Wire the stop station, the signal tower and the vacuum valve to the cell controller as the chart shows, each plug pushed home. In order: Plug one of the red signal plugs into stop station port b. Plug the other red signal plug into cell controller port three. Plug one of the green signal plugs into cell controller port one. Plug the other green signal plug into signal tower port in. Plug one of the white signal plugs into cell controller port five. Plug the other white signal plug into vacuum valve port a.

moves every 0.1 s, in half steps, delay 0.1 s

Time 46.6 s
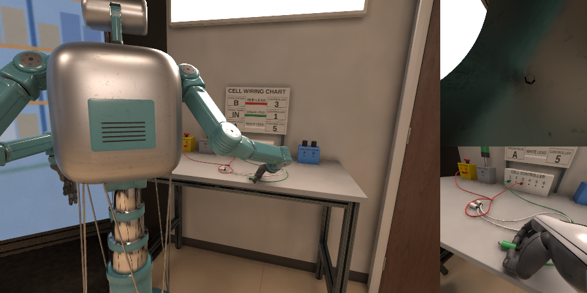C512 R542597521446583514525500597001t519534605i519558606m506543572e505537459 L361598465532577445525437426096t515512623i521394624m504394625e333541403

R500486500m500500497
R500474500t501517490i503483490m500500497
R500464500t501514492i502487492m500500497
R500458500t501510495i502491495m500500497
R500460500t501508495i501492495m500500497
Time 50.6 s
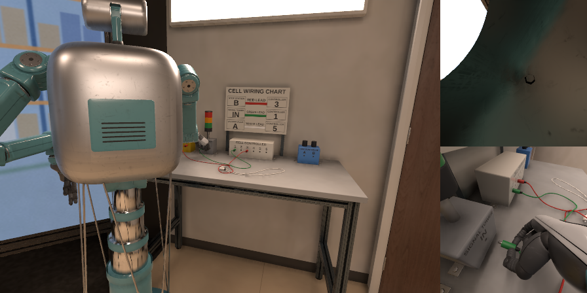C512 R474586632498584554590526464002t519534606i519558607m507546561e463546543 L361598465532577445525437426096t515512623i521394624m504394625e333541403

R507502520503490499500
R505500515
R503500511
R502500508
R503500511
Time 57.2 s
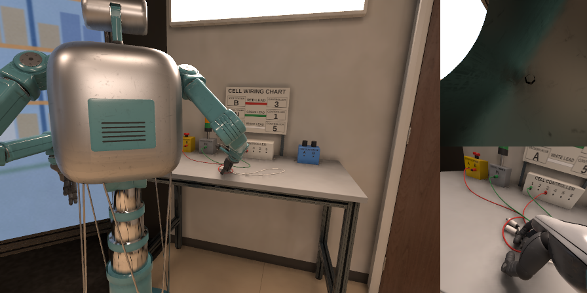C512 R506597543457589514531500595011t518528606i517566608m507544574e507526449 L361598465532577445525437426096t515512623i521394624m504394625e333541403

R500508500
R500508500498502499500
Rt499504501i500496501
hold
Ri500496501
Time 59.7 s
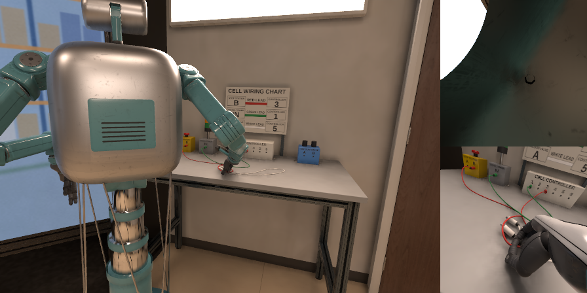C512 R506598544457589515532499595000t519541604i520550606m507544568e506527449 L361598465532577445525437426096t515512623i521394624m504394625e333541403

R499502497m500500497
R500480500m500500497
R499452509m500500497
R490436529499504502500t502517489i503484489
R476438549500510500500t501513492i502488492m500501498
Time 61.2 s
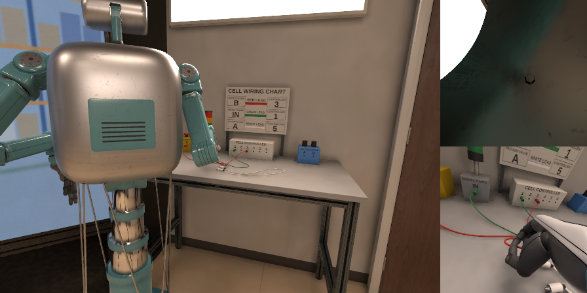C512 R485587577470589534576500565000t518541605i520550606m507545563e486554472 L361598465532577445525437426096t515512623i521394624m504394625e333541403

R462524545500532500500t503518488e468526558
R465532540500530500500e475520555
R474538529501524498500t503519487e489512542
R483542518501514498500t503518489i504484489e503504527
R493530508500506500500t501512493i502490493m500500502e506500513
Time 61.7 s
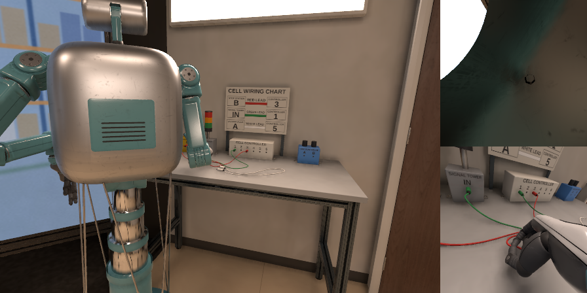C512 R477595586479589541589500546000t518541605i520550606m507545563e481558484 L361598465532577445525437426096t515512623i521394624m504394625e333541403

Rt500500499i500504499m500498504e504500505
Rt499489500i498515501m499499509
Rt499487501i497517502m500500506
Rt500485502i497515501m500500506
R500500500t500493501i499506500
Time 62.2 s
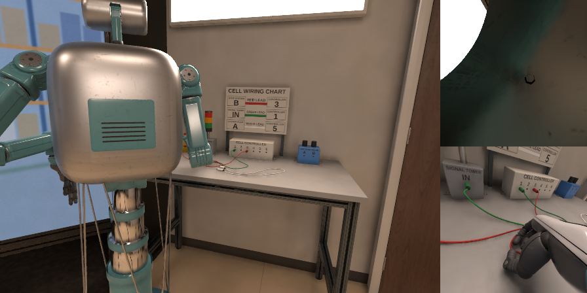C512 R477596587479589540589500545011t517529606i517566608m507544571e482558484 L361598465532577445525437426096t515512623i521394624m504394625e333541403

Rt500498500i500501500m500500503
R500498500t500501500i500498500
R505476496e521494500
R514452487500496500500t500501500e538490494
R541448466502484501500e569470461
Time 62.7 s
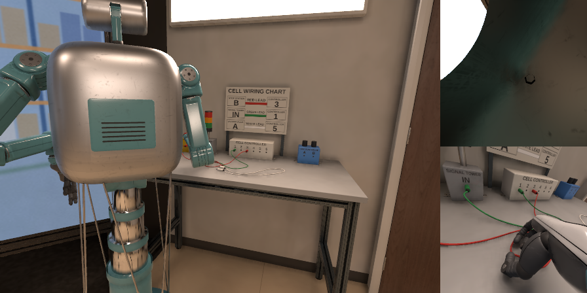C512 R478592586479589540589500546013t517527606i517566607m507544574e485557484 L361598465532577445525437426096t515512623i521394624m504394625e333541403

R565456443505472503500e602442425
R582468427506464506500
R586482420508462507500
R582494416508466507500
R576506410506470506500
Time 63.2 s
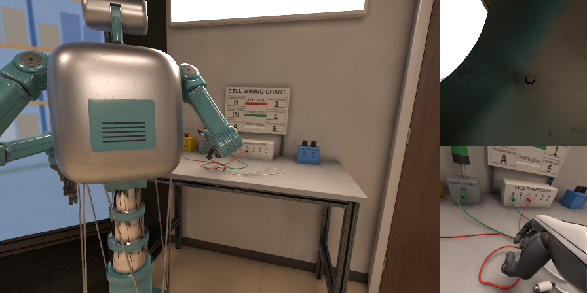C512 R497585567464586537572500570012t517528606i517566607m507544574e511534461 L361598465532577445525437426096t515512623i521394624m504394625e333541403

R566514411504476505500
R556518417504482505500
R542518432502486504500e499448462
R533516447502490504500e474486462
R520508470e475504476
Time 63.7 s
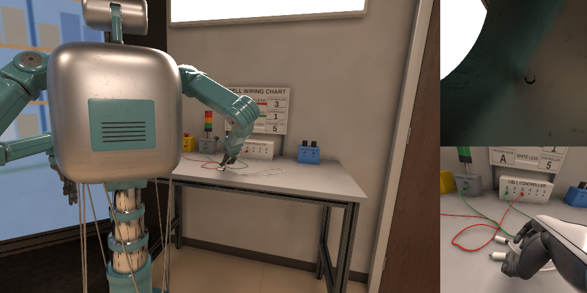C512 R510588548455583533560501580012t517528606i517566607m507544574e516515449 L361598465532577445525437426096t515512623i521394624m504394625e333541403

R507504488502498501500e488502488
Re497502498
hold
hold
hold
R497500501500494500500e503498502
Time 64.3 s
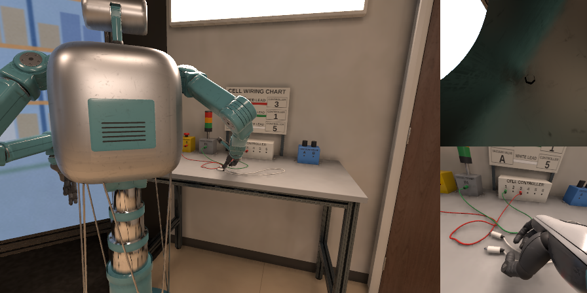C512 R511589546455583533559500581012t517528606i517566607m507544574e515515448 L361598465532577445525437426096t515512623i521394624m504394625e333541403

R495502501500488500500e509496505
R493502500500484500500e509498508
R492502502500482500500e513496510
R492502502500482500500e514498513
R492504502500482500500e514498513
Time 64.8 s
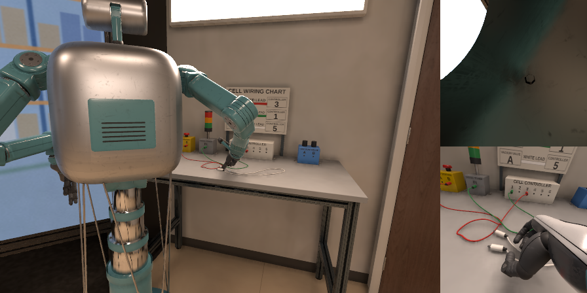C512 R509589547451583527549500587012t517528606i517566607m507544574e517514450 L361598465532577445525437426096t515512623i521394624m504394625e333541403

R490504501500482500500
R489504503500482500500e512498512
R484508504500484500500e498516508
R481514510500486500500e484534504
R482524515e478548510
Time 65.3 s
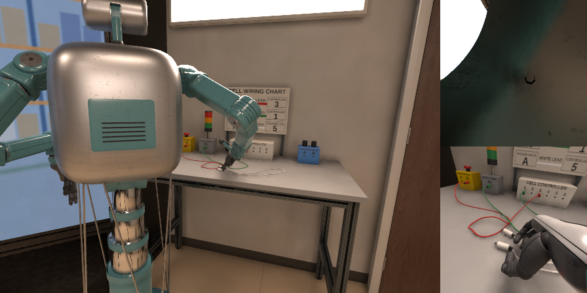C512 R506591547448583520535500594012t517528606i517566607m507544574e518517453 L361598465532577445525437426096t515512623i521394624m504394625e333541403

R487532522500496500500e474554513
R493532519
R498526515
R500514507
hold
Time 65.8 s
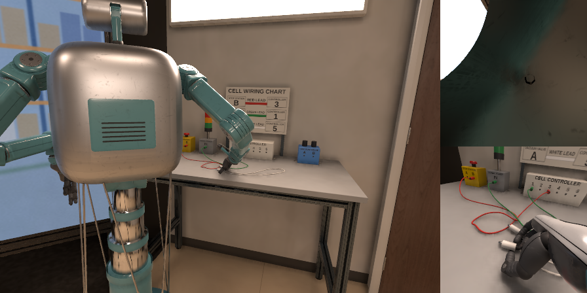C512 R504597552447583518532500595012t518528606i518565607m507544574e515526456 L361598465532577445525437426096t515512623i521394624m504394625e333541403

Rt499504501i500496501
hold
hold
Rt499503500i500496500
Ri500495500
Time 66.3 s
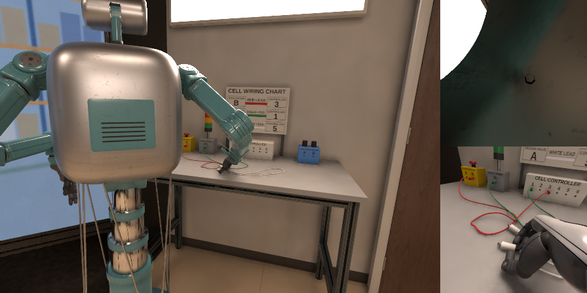C512 R504597552447583518533500595007t518531606i518562607m507544574e515526456 L361598465532577445525437426096t515512623i521394624m504394625e333541403

Rt499502500
Ri500498500
Rt500507497i501494497m500500499
Rt501515493i503487493m500500497
Rt502520488i504481488
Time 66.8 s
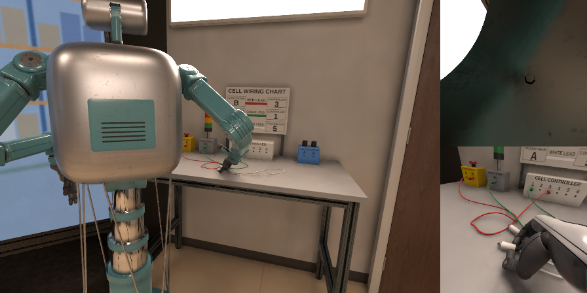C512 R504597552447583518532500595002t519533606i519558607m507544573e515526456 L361598465532577445525437426096t515512623i521394624m504394625e333541403

R500500500m500500497
R500494500t501520488m500500497e491504492
R500482500i503481488m500500497e485506489
R500468500t501517491i503484491m500500497e481506484
R500460500t501512493i502487493m500500497e480506483
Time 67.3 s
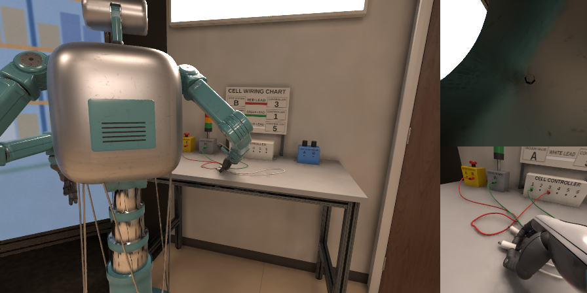C512 R504595552447583518532500595001t518535606i518558607m507544568e512527454 L361598465532577445525437426096t515512623i521394624m504394625e333541403

R500458500t501509495i502491495m500500497e477508484
R500466500m500500497e481506489
Rm500500497
R500496500500500500500
hold
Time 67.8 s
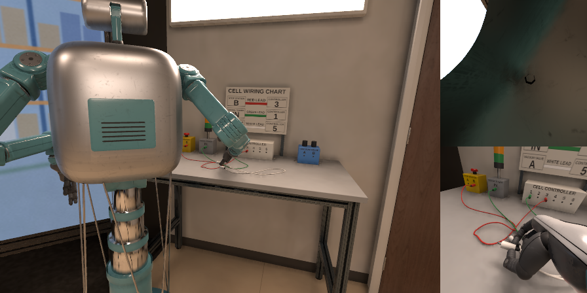C512 R504587551447583518532500595001t518534606i519557607m507544564e509528452 L361598465532577445525437426096t515512623i521394624m504394625e333541403

Rm500501499
R503500502500502500500
R517492515500514500500
R534484529498528499500
R550476541498544499500
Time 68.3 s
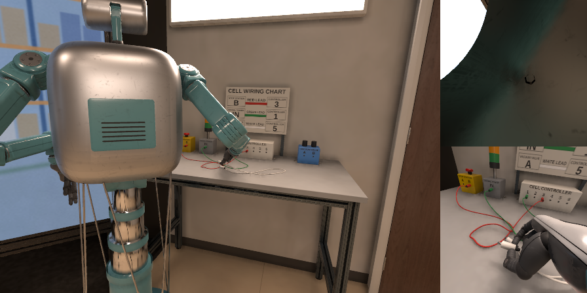C512 R507586555449583523542501591002t518534606i519557607m507545563e508529453 L361598465532577445525437426096t515512623i521394624m504394625e333541403

R560474551498552499500
R569476556498558499500t501512494i502489494
R570484559497560498500t501514493i502487493
R570492559498560496500t501516491i502485491
R569496561498560496500t502518489i501483489
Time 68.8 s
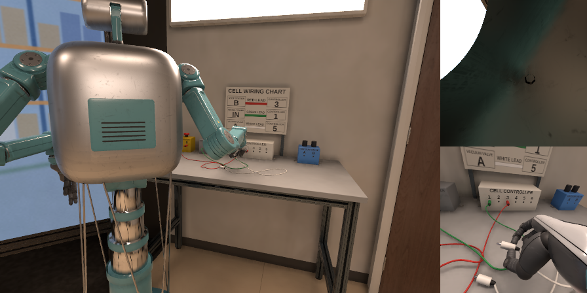C512 R525581570466584543580502560002t517534606i519557608m507545563e498546465 L361598465532577445525437426096t515512623i521394624m504394625e333541403

R569498561497560498500t502520488i503482488
R567500560497560498500t502520487i504481487
R569502561498560496500
R568504563498560496500
R567506564497560498500
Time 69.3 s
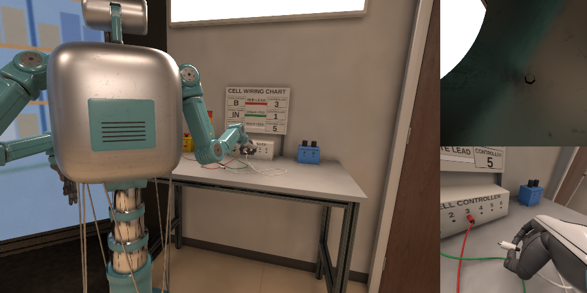C512 R544581586493585552599501511002t517534606i519557607m507545563e489557494 L361598465532577445525437426096t515512623i521394624m504394625e333541403

R565510563497560498500
R564512565497556498500
R558516566497548498500e509468619
R543518562498532496500e518464592
R527520553499516497500
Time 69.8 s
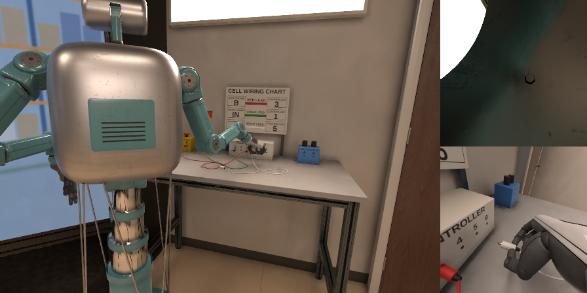C512 R560585602516586548594501467001t517534606i519557608m507545563e489552525 L361598465532577445525437426096t515512623i521394624m504394625e333541403

R514512531
R505504512
Rt502519488i503482488
Rt501515491i502486491m500501499
Rt501511494i502489494m500501498
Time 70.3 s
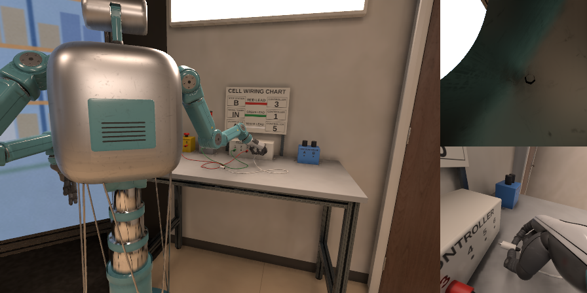C512 R561586606518586548594500465002t517534606i520557608m507545562e490550529 L361598465532577445525437426096t515512623i521394624m504394625e333541403

R501502505t501509495i501491495m500500499
R505502519
R507502527498502499500m500500501
R506500525
R505500519500500500500
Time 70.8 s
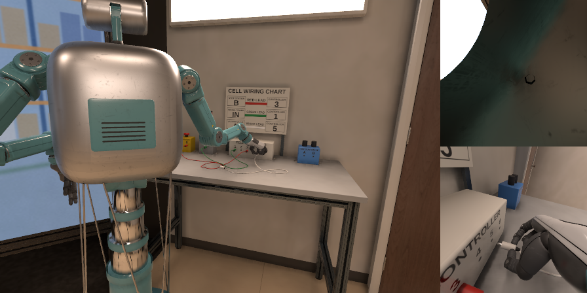C512 R562587610518586547593499464002t517534607i520557608m507546562e491547534 L361598465532577445525437426096t515512623i521394624m504394625e333541403

R505498515
R505498512
R503500511
R500498512
R498498515t501511495i500490495
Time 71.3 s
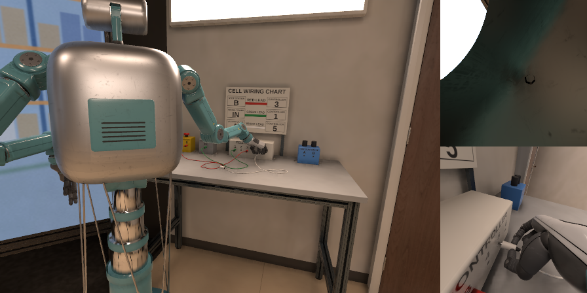C512 R564587613518586547593500464002t517534606i520557608m507546562e492544537 L361598465532577445525437426096t515512623i521394624m504394625e333541403

R500498516t502513493i501488493
R501498519t502515492i502486492
R501498519t503516490i503484490
R501498519t504518490i504482489
R501498519t505519488i504481487
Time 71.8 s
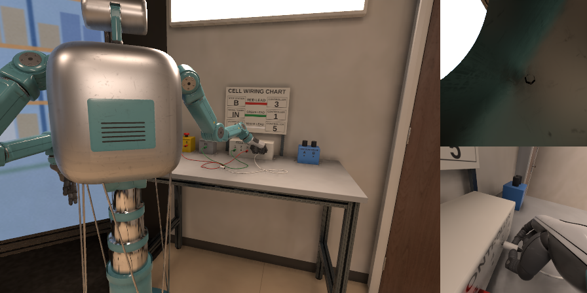C512 R564587615518586547593500464001t515535605i519558608m507546562e493543539 L361598465532577445525437426096t515512623i521394624m504394625e333541403

R502498520t505519489
R501498514
R501498514
hold
hold
R499500506
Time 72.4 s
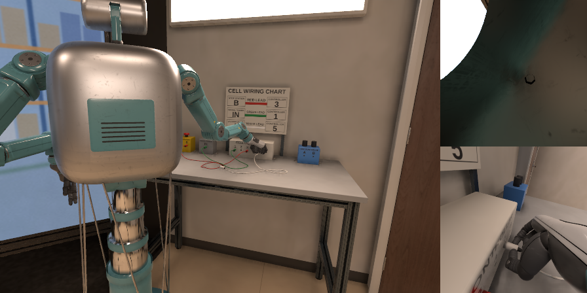C512 R564587615518586547593500464001t515535605i518558607m507546562e493542540 L361598465532577445525437426096t515512623i521394624m504394625e333541403

R499502497
R498502496
Rt503515492i503485491
Rt501505497i501494497
R498498499t499500500i500501500
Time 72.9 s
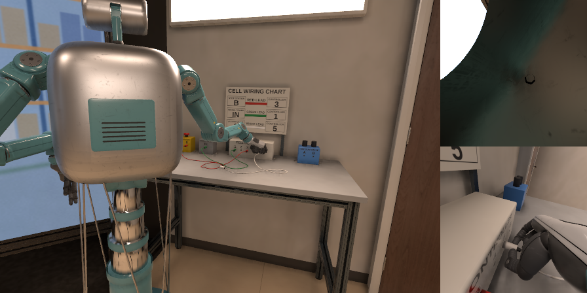C512 R564586615518586547594500465002t516535606i519558608m507546562e493543539 L361598465532577445525437426096t515512623i521394624m504394625e333541403

R494480487t499499500
R488460470t499497501i500501500
R473450443500492500500t500497499i500501499
R461454424502480501500t500494501i499507500m500499504
R449472417502464501500t501496500m500498507
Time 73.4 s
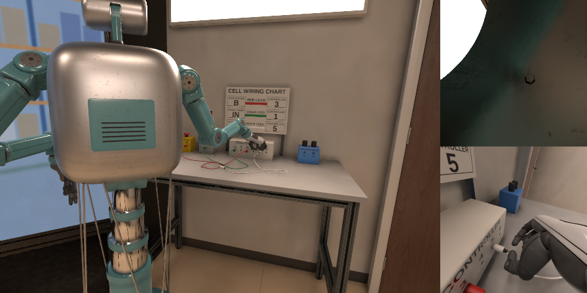C512 R558578605515586549596500471007t515531606i518561607m507545563e489551527 L361598465532577445525437426096t515512623i521394624m504394625e333541403

R442488417502454501500t502497500m500499508e488544373
R436498419502448501500t502499500m500499507e496532364
R435498421502444501500m500500505e502516362
R434500422502444501500e505502364
R434500422503444502500m500500502
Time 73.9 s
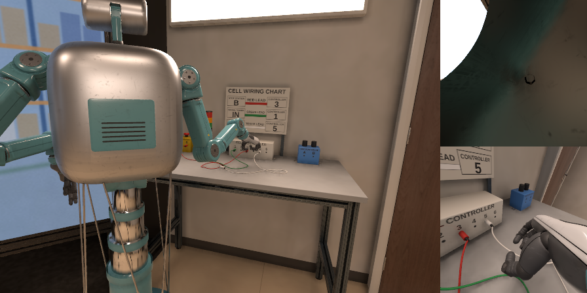C512 R541576584492585552599500515012t517528606i518566608m507544573e487558494 L361598465532577445525437426096t515512623i521394624m504394625e333541403

R434502422503444502500
R436504423503444502500
R436516423503446502500
R435528425503446502500
R439536434502450504500
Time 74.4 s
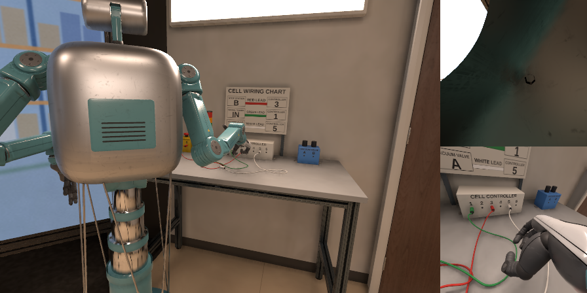C512 R524579564468584544580500560012t517528606i518566608m507544574e490548462 L361598465532577445525437426096t515512623i521394624m504394625e333541403

R445542447502458504500
R458546473502474501500
R468542495500486500500
R481526505
hold
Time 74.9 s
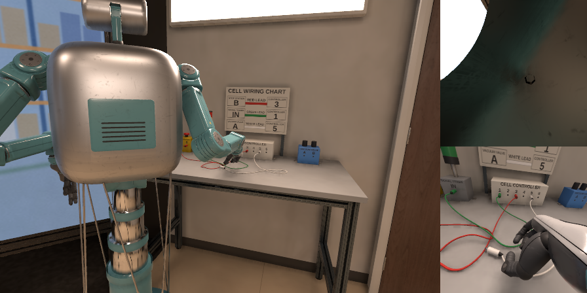C512 R513588558458583536566500576012t517528606i518566608m507544574e491542454 L361598465532577445525437426096t515512623i521394624m504394625e333541403

hold
hold
hold
R489508510e505500503
R477514519t500503499i500497499m500500499e507502508
R471520522502502501500t500502500i500498500m499500500e506506510
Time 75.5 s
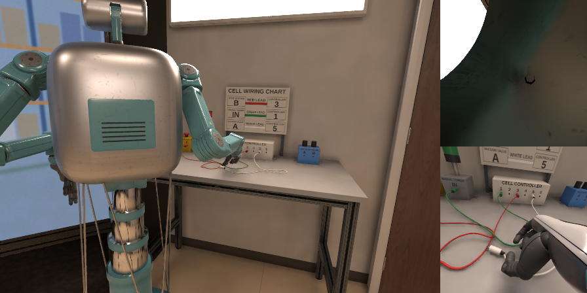C512 R512590559458583536566500575011t517528606i518566608m507544574e492543455 L361598465532577445525437426096t515512623i521394624m504394625e333541403

R474526522t501504499i501496498m500500499e506506510
R480528514t500500501i500500501m500500501e507504511
R488526509e507502508
R493516500i500501501e508498502
R496506495t500499500e507494495
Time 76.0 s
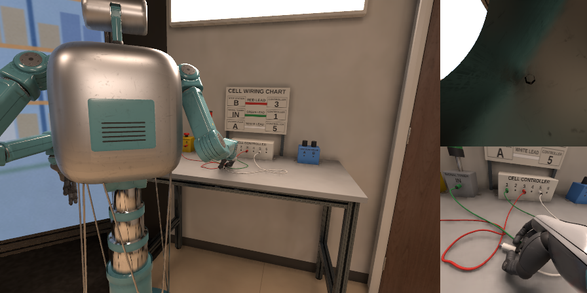C512 R506596563458583537566500575008t517530607i518564608m506543574e493543457 L361598465532577445525437426096t515512623i521394624m504394625e333541403

R495500493e504492493
R496502495e500496496
R498506496e498500499
R499508497e497502501
R500508500
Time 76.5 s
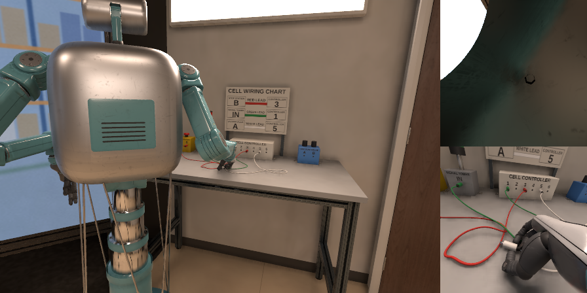C512 R506597562458583537566500575009t517530606i518564608m506543574e494543456 L361598465532577445525437426096t515512623i521394624m504394625e333541403

R500508500i499500500
hold
hold
Rt500503500i500497500
Rt500505500i501495500
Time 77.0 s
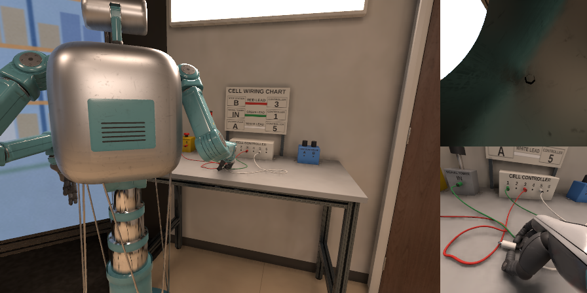C512 R506597562458583538566499575009t518530606i518564608m506543574e494543456 L361598465532577445525437426096t515512623i521394624m504394625e333541403

hold
R498506499i501495500
Rt499499500i499500500
Rt500505497i501493496m500500498
Rt501513493i502486492m500500497
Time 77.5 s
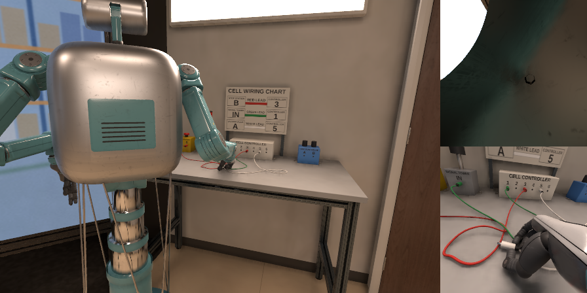C512 R506597562458583538566499575003t518533606i518560608m506543574e493543456 L361598465532577445525437426096t515512623i521394624m504394625e333541403

Rt502519489i504481488m500500497
Ri504482490m500500497
R502498497t502519489m500500497
R504494493i504482489m500500497
R512494488i504481488m500500497
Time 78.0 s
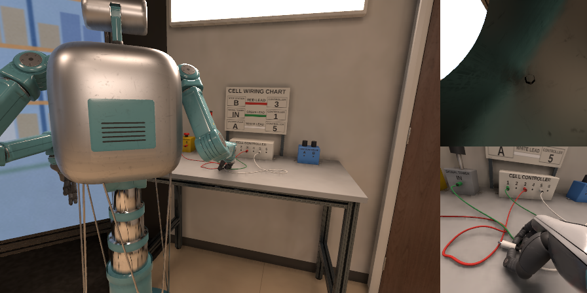C512 R506597561458583537566500575001t518535606i518558607m507544569e494542456 L361598465532577445525437426096t515512623i521394624m504394625e333541403

R519494483t501516491i503484491m500500497
R526492478t501512493i503487493m500500497
R527490477t500509495i501490495m500500497
R525480477i502490495m500500497
R520470482
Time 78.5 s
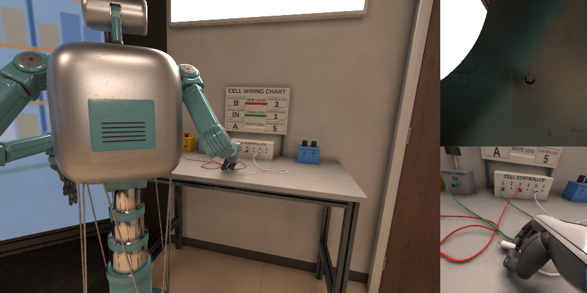C512 R511595556458583537566500575001t518535606i518558608m507544565e499536452 L361598465532577445525437426096t515512623i521394624m504394625e333541403

R514464487
R508464493m500501499
R504476498
hold
hold
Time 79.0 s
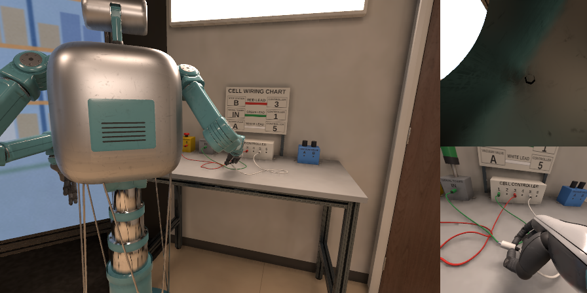C512 R514587554458583537566500575001t518535606i518558608m507545563e501532449 L361598465532577445525437426096t515512623i521394624m504394625e333541403

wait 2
B499500500
B495495500
B488486500
B479476500
B471467500
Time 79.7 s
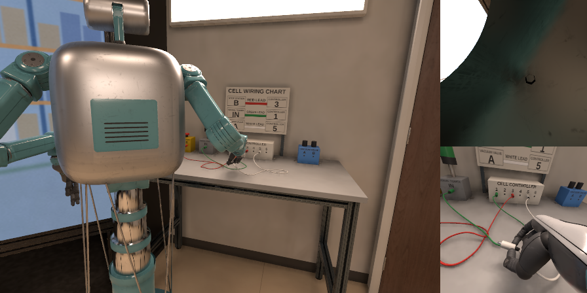C512 R521587552458583537566500575001t518535606i518558608m507545563e508532447 L367598463532577445525437426096t515512623i521394624m504394625e340541401

B465460501
B462456501
B460454500
B459454500
B461455501
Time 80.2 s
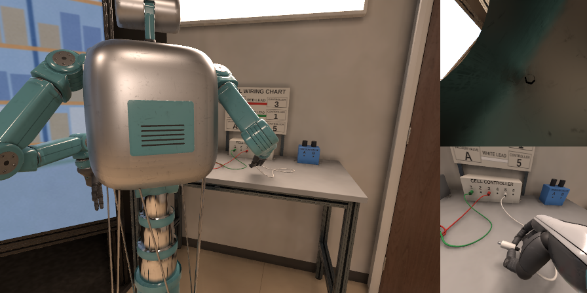C512 R551587542458583537566500575001t518535606i518558608m507545563e538532437 L398598453532577445525437426096t515512623i521394624m504394625e370541391

B465460501
B471467500
B478475500
B486484500
B494494500
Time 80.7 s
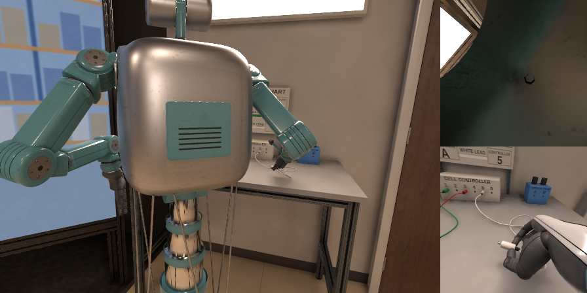C512 R572587536458583537566500575001t518535606i518558608m507545563e560532431 L419598446532577445525437426096t515512623i521394624m504394625e392541384

hold
hold
hold
hold
hold
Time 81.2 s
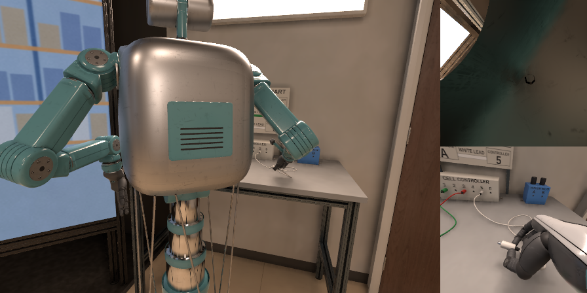C512 R572587536458583537566500575001t518535606i518558608m507545563e559532431 L419598446532577445525437426096t515512623i521394624m504394625e392541384

hold
R517490515500512500500
R536480533500526500500
R554474550500538500500
R567472560498546499500t501511495i502489495
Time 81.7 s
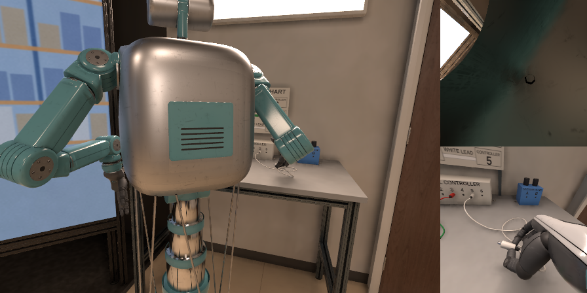C512 R579584542464583543577500564001t518535606i518558608m507545563e555539436 L419598446532577445525437426096t515512623i521394624m504394625e392541384

R575478567498552499500t501513493i502487493
R576486568498554499500t502515492i503486492
R575494569498554499500t502517490i501484489
R575496569498554499500t503519488i498483488
R576498572499554497500t504521486i503481487
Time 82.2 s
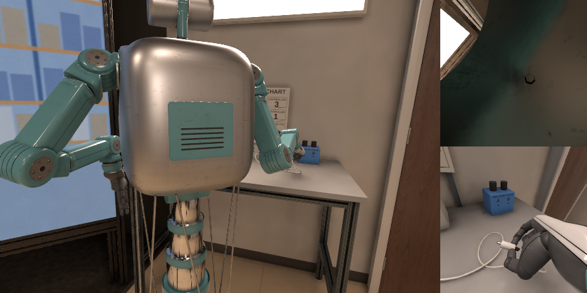C512 R599581559486583554597501523001t517535606i519557608m507545563e549555463 L419598446532577445525437426096t515512623i521394624m504394625e392541384

R576502572498554496500t504521487e495516631
R576506572497554498500
R574508571498552499500
R568514570499546497500
R557518565499538497500
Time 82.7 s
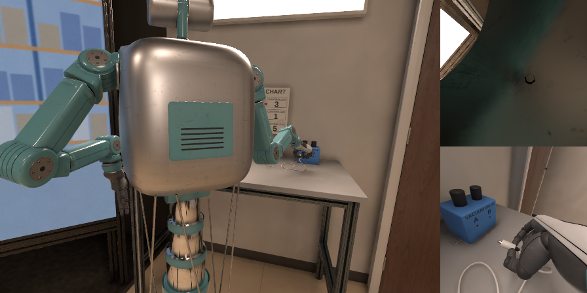C512 R619583578511584553597501477001t518535606i518557607m507545563e549555497 L419598446532577445525437426096t515512623i521394624m504394625e392541384

R538518557499524497500
R524516546
R512512528
hold
R499500502500500500500t503519489i504483489
